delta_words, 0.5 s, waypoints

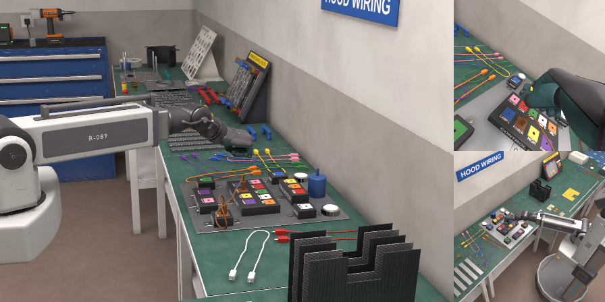R 40 565 1553, 15 95 27, 90 -24 36, 0, tips 35 66 102, 19 32 74, 6 29 74, -8 26 70, -19 29 67. Base. Camera 678, 0 33 95, 100 0 0

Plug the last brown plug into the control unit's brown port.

R left 2 down 66 near 2t500500500i500500500m500500500r500499499l501500498
